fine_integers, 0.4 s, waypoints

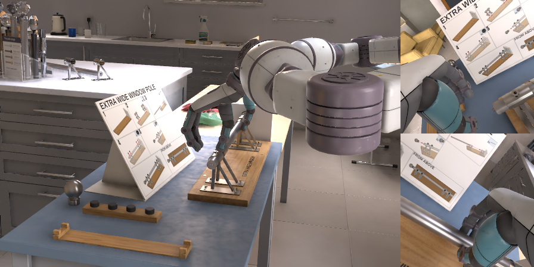R 691 -315 114, 0 0 -100, 100 1 0, 22, tips 22 36 153, 34 78 155, 9 78 154. L 688 153 174, -1 0 -100, -100 0 1, 36, tips 21 -30 153, 33 -86 154, 9 -86 155. Base. Camera 424 1382 533, 22 -94 -26, -97 -24 3
69094,-31486,11361,-22098,-22294,49,2162,2192,3588,15264,3363,7787,15471,898,7794,15440,68751,15279,17402,22225,-22158,-79,3582,2089,-2978,15339,3350,-8581,15438,906,-8620,15458,0,0,0

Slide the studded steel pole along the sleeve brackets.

69092,-31823,11354,-22154,-22259,75,892,2191,3533,15235,3370,7796,15475,908,7802,15444,68736,15175,17410,22228,-22164,-89,3604,2108,-2975,15271,3352,-8572,15440,904,-8688,15435,7,-21,-6
